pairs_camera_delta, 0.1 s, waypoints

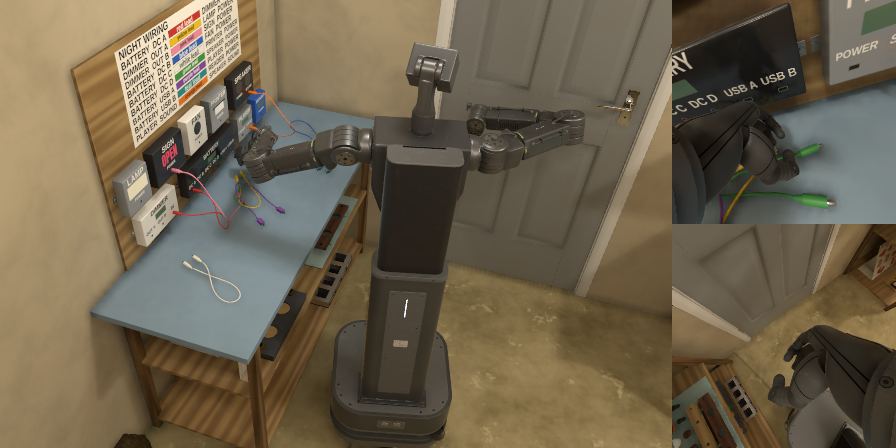R 445 -281 2202, -62 30 73, 78 36 52, 12, tips 14 22 91, 14 57 92, 5 36 62, -8 34 55, -18 33 50. L -345 -243 2345, 2 48 88, 100 5 -5, 10, tips 14 -23 91, 15 -55 92, 5 -36 63, -8 -34 55, -18 -33 50. Base. Camera 2120, 3 -77 -64

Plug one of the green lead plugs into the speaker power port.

R: position x=+0 y=+1 z=+0 rotation rx=+0.0 ry=+0.0 rz=+0.0 grip=+1 thumb thumb_x=+0 thumb_y=+0 thumb_z=+0 index index_x=+0 index_y=+0 index_z=+0 middle middle_x=+0 middle_y=+0 middle_z=-1 ring ring_x=+0 ring_y=+0 ring_z=+0 little little_x=+0 little_y=+0 little_z=-1 | L: position x=+0 y=+5 z=+17 grip=-1 thumb thumb_x=+0 thumb_y=+0 thumb_z=+0 index index_x=+0 index_y=+0 index_z=+0 middle middle_x=+0 middle_y=+0 middle_z=+0 ring ring_x=+0 ring_y=+0 ring_z=+0 little little_x=+0 little_y=+0 little_z=+0 | base forward=+0 left=+0 turn_left=+0.0
